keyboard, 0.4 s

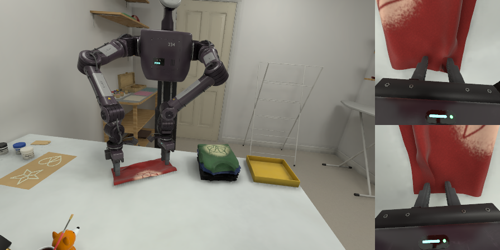R -295 533 772, 0 100 0, 50 0 -87, 30. L -81 534 898, 0 100 0, -50 0 86, 38. Base. Camera 548, 2 34 94, 100 -7 0

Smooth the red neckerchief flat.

R> a3 w4 L> a1 w3 z8
